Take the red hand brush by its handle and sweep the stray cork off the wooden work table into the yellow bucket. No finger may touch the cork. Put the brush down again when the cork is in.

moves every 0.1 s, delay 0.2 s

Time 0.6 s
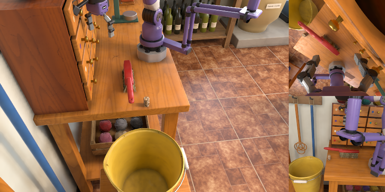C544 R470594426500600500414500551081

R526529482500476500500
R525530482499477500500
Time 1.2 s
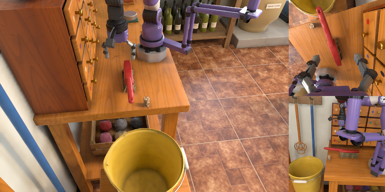C544 R487617414500600501400500498081

R509530495499493500500
R504520498499497500500
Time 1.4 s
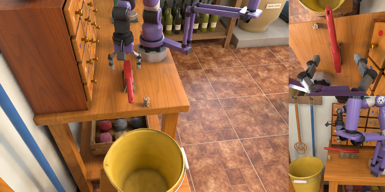C544 R490625412500600501401500489081

R501508499
hold
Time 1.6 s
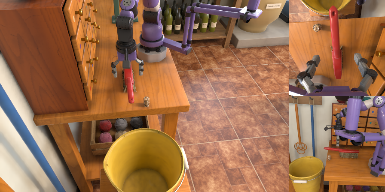C544 R491628412500600500401500488081

R500499500500500500500
R500500500
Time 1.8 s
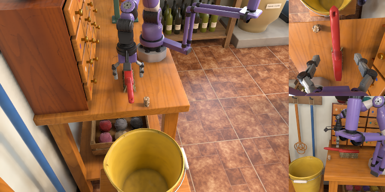C544 R491628412500600500401500488081

R500500500500500500481
R500504500
R500511500
R500521500
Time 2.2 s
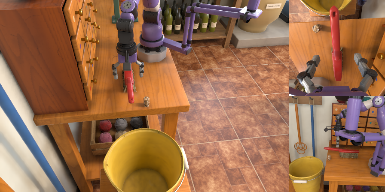C544 R491629412500600500401500487081

R501529500
R501529500
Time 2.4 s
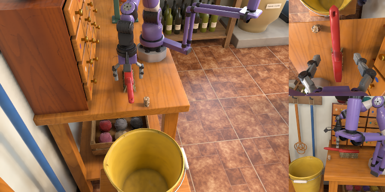C544 R491632412500600500401500487065

R500521500500500500460
R500512500500500500460
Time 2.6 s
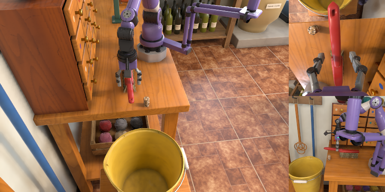C544 R491639412500600500401500487062

R500506500500500500460
R500502500499500500468
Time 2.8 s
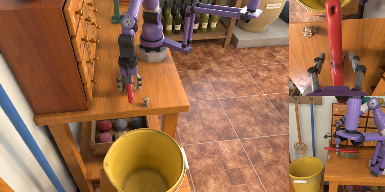C544 R491643412500600500401500488043

hold
R500500500500500500500
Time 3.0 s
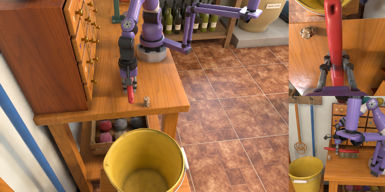C544 R491644412500600500401500487022

hold
hold
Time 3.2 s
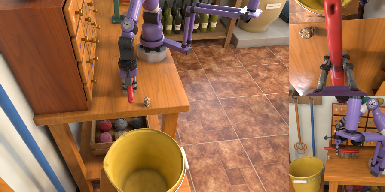C544 R491644412500600500401500488020

hold
R503495500500496500500
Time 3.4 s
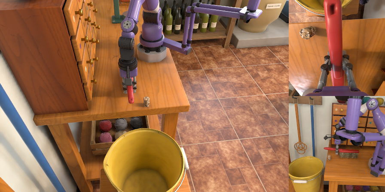C544 R491644412500600500401500487019

R507490501500491500500
R514488503501484500500
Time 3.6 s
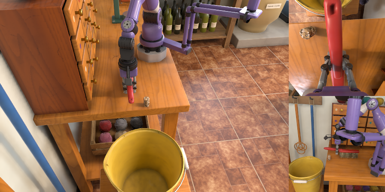C544 R491644412500600500401500487019

R521488504501477500500
R524491504501473500500
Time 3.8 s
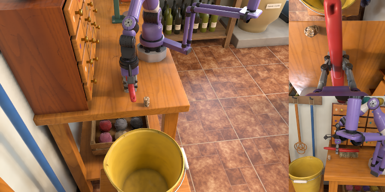C544 R493641412500600499403500477019

R525495504501471500500
R526498505501470500500
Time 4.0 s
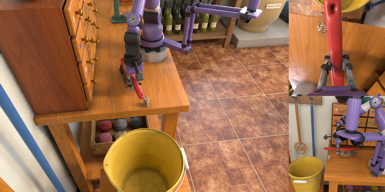C544 R499639413500600499409499459019

R526499504500471500500
R526500504501471499500
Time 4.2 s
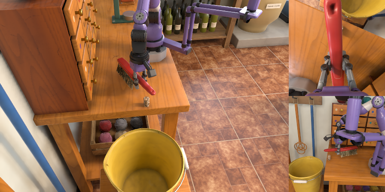C544 R504638414499600500421499439019

R525501505501471499500
R525502505500471500500
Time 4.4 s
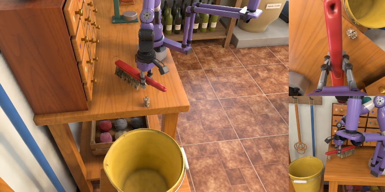C544 R510638415500600499437499422019

R526502504500471500500
R525503504501472500500
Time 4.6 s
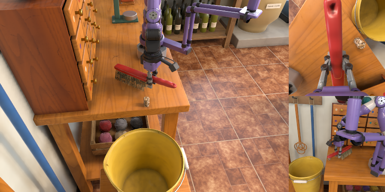C544 R517639416500600499462500408019

R522503504500474500500
R517503503500480500500
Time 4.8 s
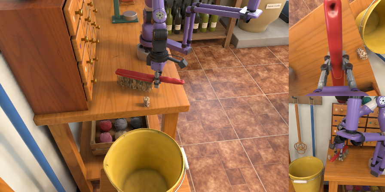C544 R522639417500600500478500402019

R511502502500488500500
R505501501500495500500
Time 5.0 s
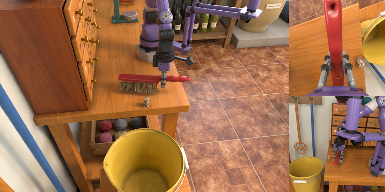C544 R526640418500600500498500400019

R501500500
R500499500500500501500
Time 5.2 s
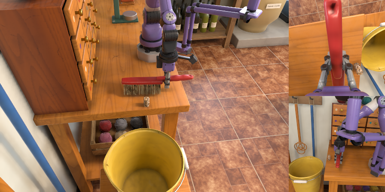C544 R528641418501600500505500400019

hold
hold
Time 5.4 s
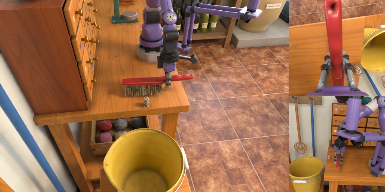C544 R528641418501600500505500400019

R500505494
R500509486
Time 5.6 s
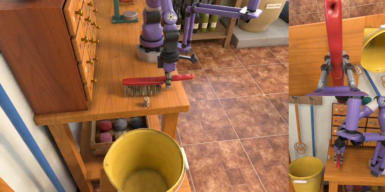C544 R528641418500600500505500400019

R500506476
R501501467
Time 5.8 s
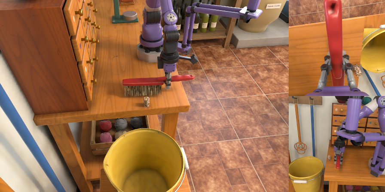C544 R529642416500600500505500400019

R502499458
R502499451
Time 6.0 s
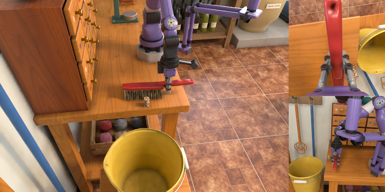C544 R529643410500600501505501400019

R502499448
R502498451
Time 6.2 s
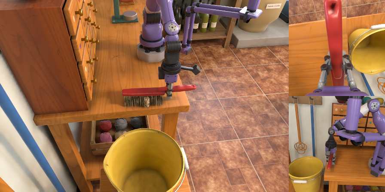C544 R529643400500600501505501400019

R502494462
R501491475
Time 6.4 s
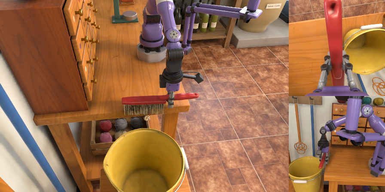C544 R530643389500600501505501400019

R501493487
hold
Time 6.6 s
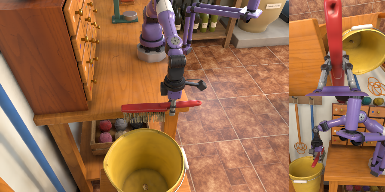C544 R530642381500600501505501400019

hold
R500499500500500501500
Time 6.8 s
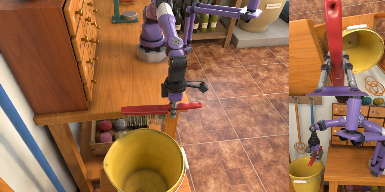C544 R530641379500600500505500400019

hold
R499499501500501501500
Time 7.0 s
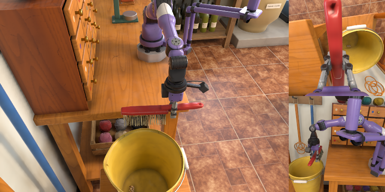C544 R530641379500600500505500400019

R496498504500504501500
R491497507500509501500
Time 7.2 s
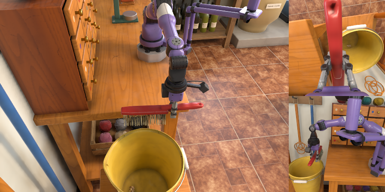C544 R530641379500600500505500400019

R484496512500517500500
R479496517500524500500
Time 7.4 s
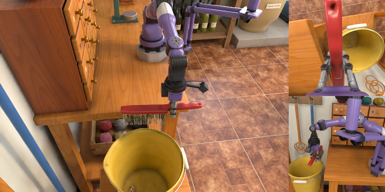C544 R529640380500600500500500400019

R476496520500526501500
R475496522501527501500
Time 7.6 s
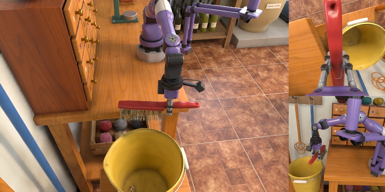C544 R524640385501600500479500402019

R474497522501528501500
R474498521501528501500
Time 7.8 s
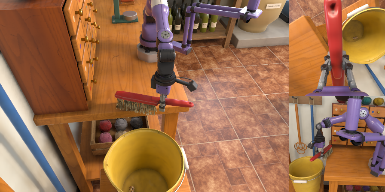C544 R519639388500600499464499407019

R474499521501528501500
R474499521501528501500
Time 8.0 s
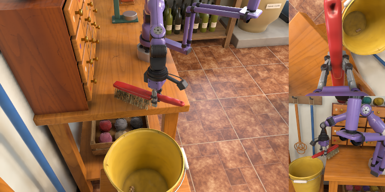C544 R514639393500600499445500417019

R474500521501528501500
R475501522501528501500
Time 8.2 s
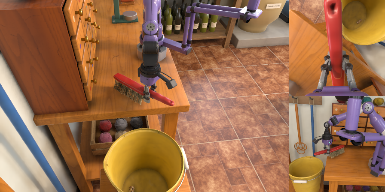C544 R508638398500600499428500431019

R475503522501528501500
R475505520501527501500
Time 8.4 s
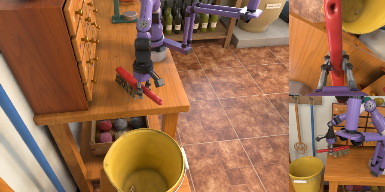C544 R501639404500600499412500453019

R479507517501522500500
R485508513501516500500
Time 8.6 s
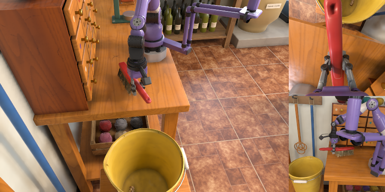C544 R497640407500600499405500468019

R492507507501508501500
R498506502501502501500
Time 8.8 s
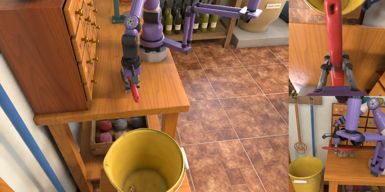C544 R492642411500600499401500485019

hold
R500500500501500500500
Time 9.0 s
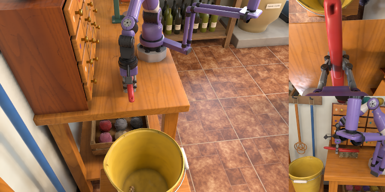C544 R491643412500600499401499487019

hold
R500500500
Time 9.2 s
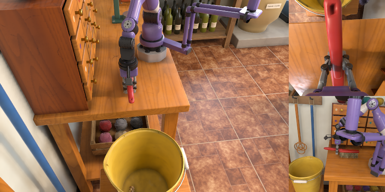C544 R491644412500600500401499487019

R500500500500500499530
R500500500
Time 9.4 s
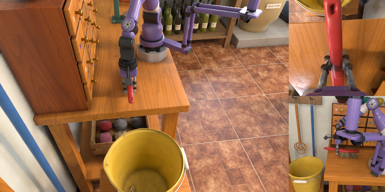C544 R491644411500600500401500487019

hold
hold
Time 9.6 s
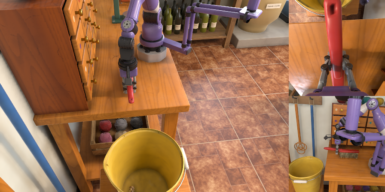C544 R491644411500600499401500487019

hold
hold
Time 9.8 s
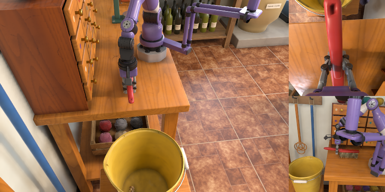C544 R491644411500600500401500487031

hold
hold
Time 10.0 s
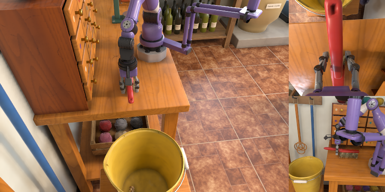C544 R491644411500600500401500487050

R500499500500500500532
R500492500
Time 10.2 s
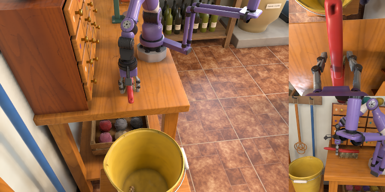C544 R491644411500600500401500487050

R500483500
R500472500
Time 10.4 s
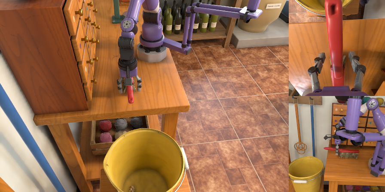C544 R491642412500600500401500487078

R500462500
R500457500
